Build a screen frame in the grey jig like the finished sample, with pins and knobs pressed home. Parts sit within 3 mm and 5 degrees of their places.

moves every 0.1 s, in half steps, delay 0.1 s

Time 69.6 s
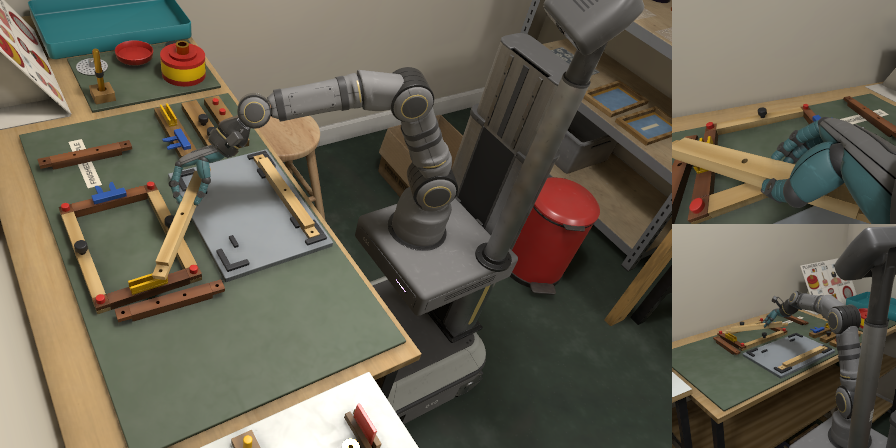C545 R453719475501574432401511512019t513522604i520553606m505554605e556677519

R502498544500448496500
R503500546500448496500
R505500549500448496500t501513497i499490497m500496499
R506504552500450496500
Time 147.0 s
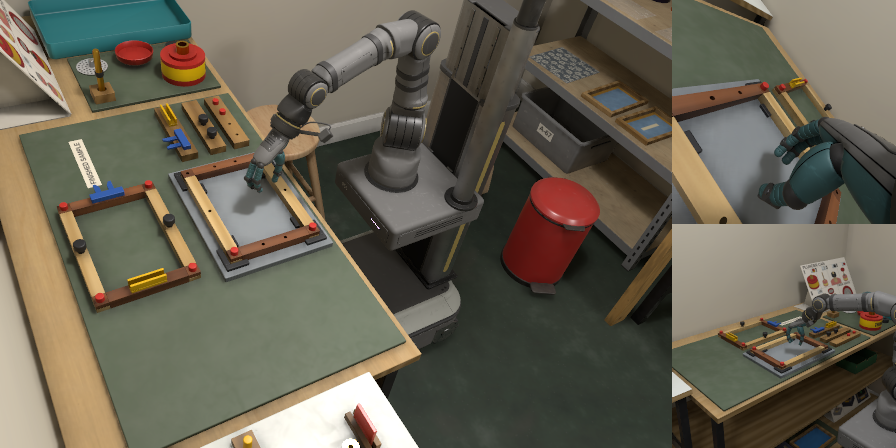C545 R488726499500600500426500433033t513516605i520562605m506563605e564670570

hold
hold
hold
R489500524500506500500
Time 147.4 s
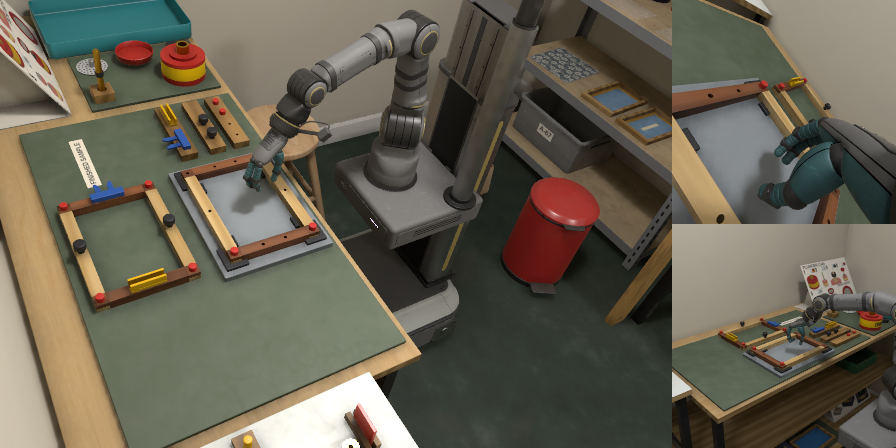C545 R489726499500600500426500433033t513516605i520562605m506563605e565670570

R479500548500514500500
R463500584500526500500
R454498609500536500500
R449498620500546500500
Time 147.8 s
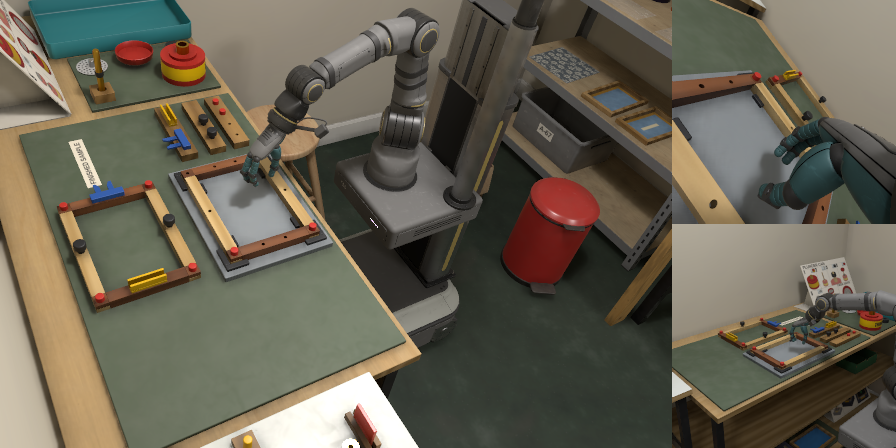C545 R486726506500600500421500438033t513516605i520562605m506563605e565670574

R449498620500550500500
R452500612500552500500
R455500605502554501500
R457500599502554501500
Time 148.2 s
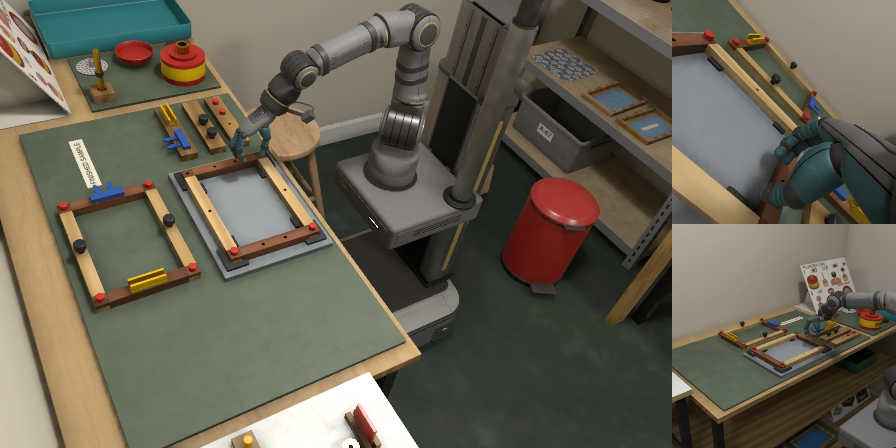C545 R478726524500600499408500460033t513516605i520562605m506563605e567670579

R461500594502554501500
R460500592500554500500
R460500592500554500500
R459500594500554500500
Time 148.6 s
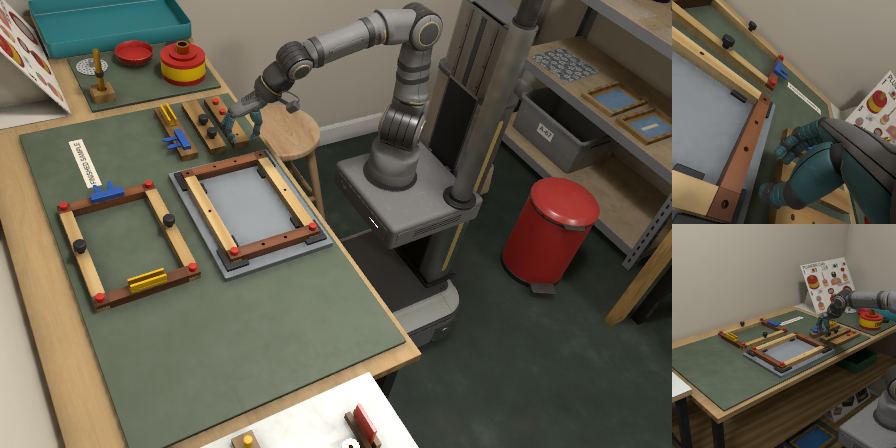C545 R472726538500600499401500488033t513516605i520562605m506563605e568670579

R458500597502552501500
R455500605502552501500
R452500612502552501500
R448502622500552500500
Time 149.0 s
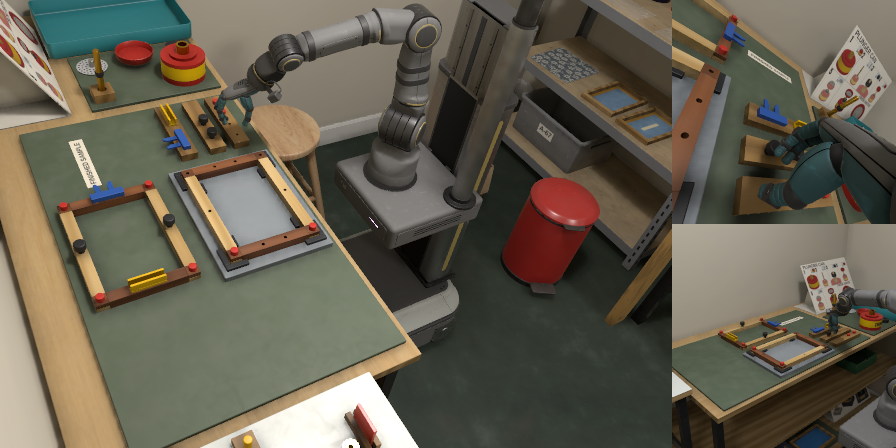C545 R466726553500600500401500515033t513516605i520562605m506563605e566670576

R448508622500548500500
R456522601500538500500
R469534574502526501500
R481530542502516501500
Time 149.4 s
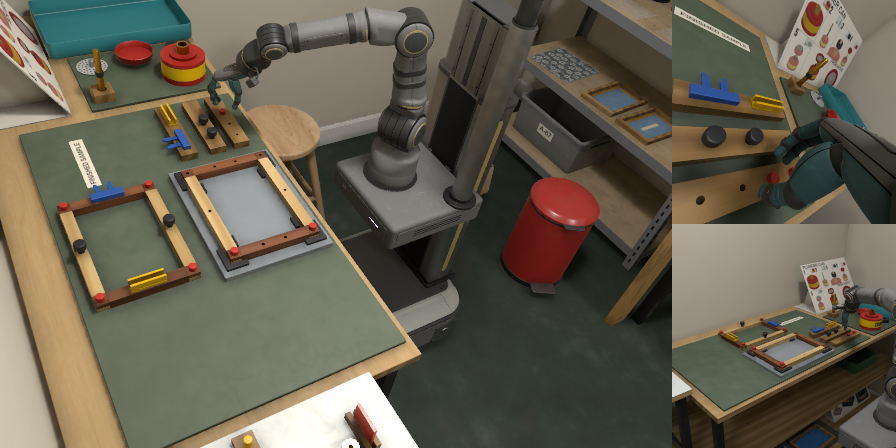C545 R459728570500600499408501539033t513516605i520562605m506563605e561671570

hold
hold
hold
hold
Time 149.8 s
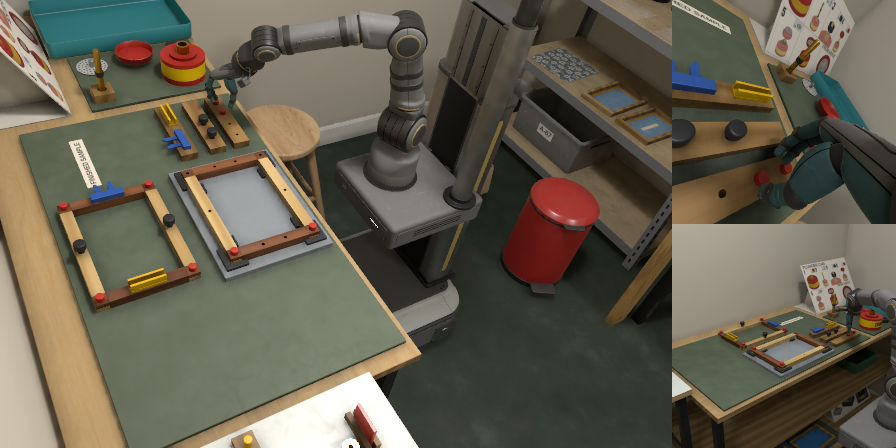C545 R457731574500600500410500543033t513516605i520562605m506563605e559671568

hold
hold
hold
R501500498
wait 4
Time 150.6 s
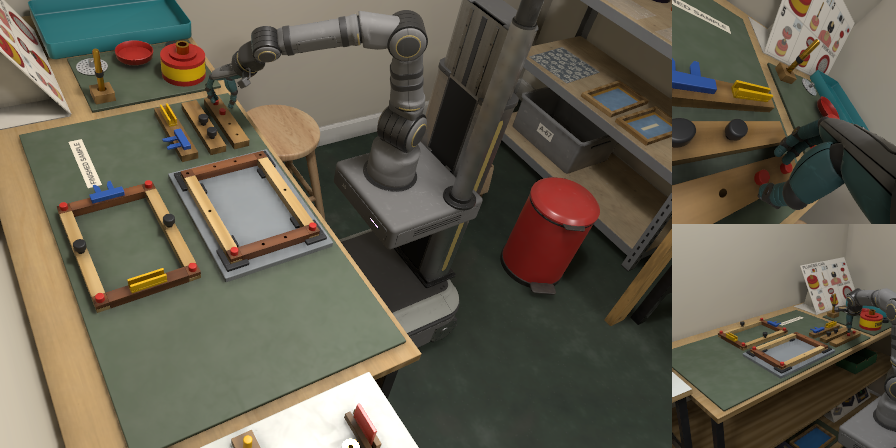C545 R458731574500600500410500543033t513516605i520562605m506563605e560671568

R497512501t500506500i500496500m500495500
R497524501
R497534501i500496500m500495500
R497534501t500505500i500496500m500495500
R500528500t500505500i500496500m500495500
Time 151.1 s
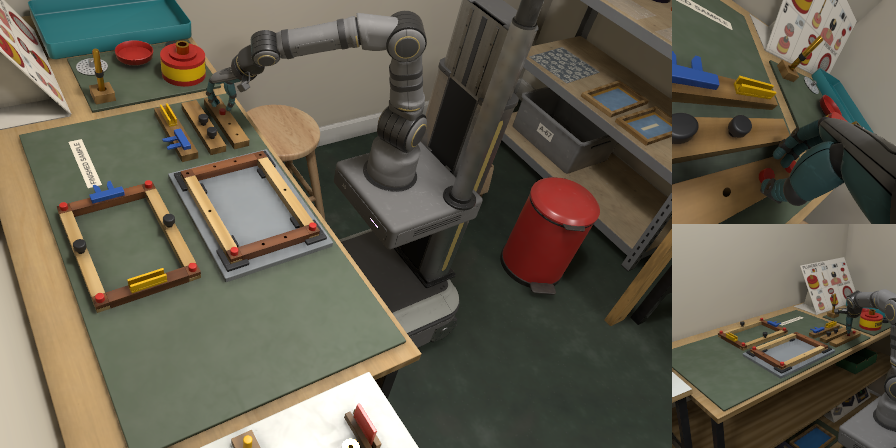C545 R457735574500600500410500543022t513522605i520557605m506557605e559671567

R500520500i500496500m500495500
Rt500505500i500496500m500495500
Rt500505500i500496500m500495500
Rt500505500i500496500m500495500
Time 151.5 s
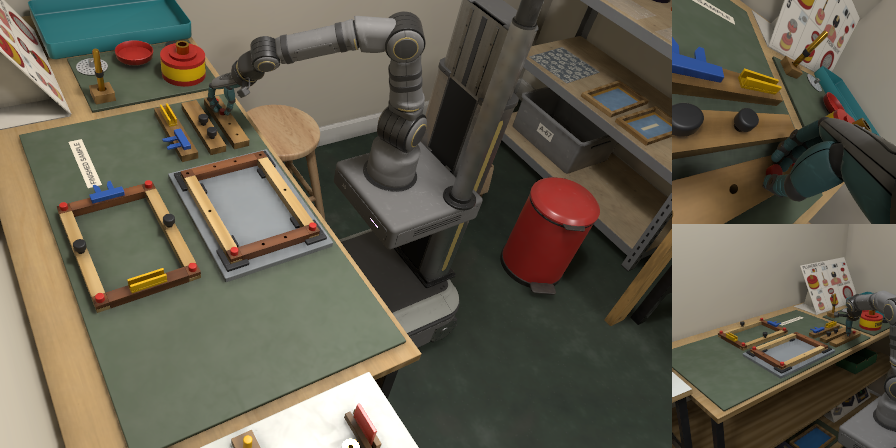C545 R457737574500600500410500543012t513527605i520553605m506551606e558671567

Rt499500499i500496500m500500499
Ri500496500m499500499
Ri500495500
Ri500495500
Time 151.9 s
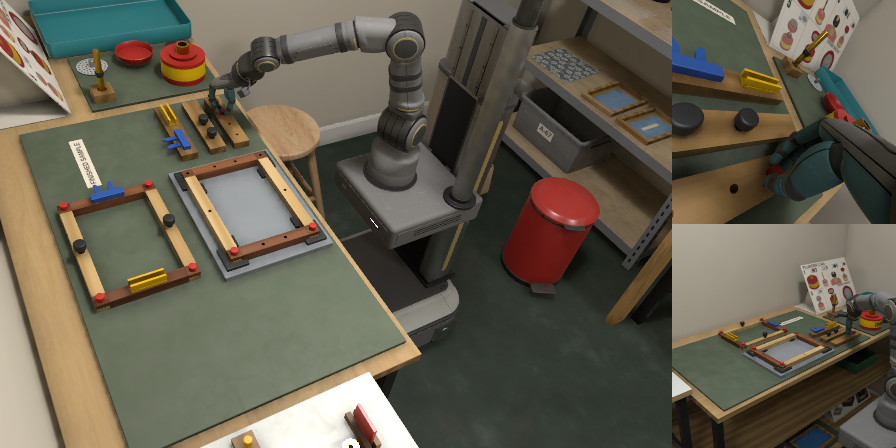C545 R457737574500600500410500543011t512526604i520548605m505552605e558671567

Rt500502500i500499500
Rt501508498i499498499m500497499
Rt502512497i499497498m500495498
Rt502513496i499495498m500494498
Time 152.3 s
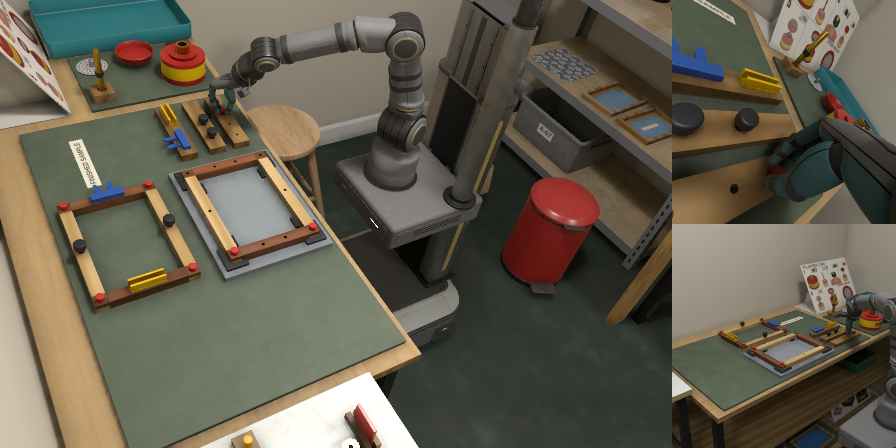C545 R457737574500600500410500543008t513528604i520548605m505551605e558671567

Ri499494497
Rt501512496i498493497m500493497
hold
Ri498494498
